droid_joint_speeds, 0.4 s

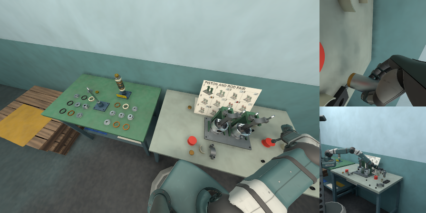R joints 22 75 58 -14 -63, 813 -324 93, 34 -72 -61, 91 41 4, 28, tips 16 25 124, 21 69 125, 4 67 125. Torso joints 701. Base. Head 40 55. Camera -4 219 842, 44 37 -82, 64 -77 0

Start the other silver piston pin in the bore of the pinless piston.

[-0.05, -0.75, 1.14, -0.16, 1.07, 0.86, 0.000, 0.000, 0.000, 0.000, 0.000, 0.000, 0.000, 0.000, 0.000, 0.000, 0.000, 0.000, 0.000, 0.00, 0.00]
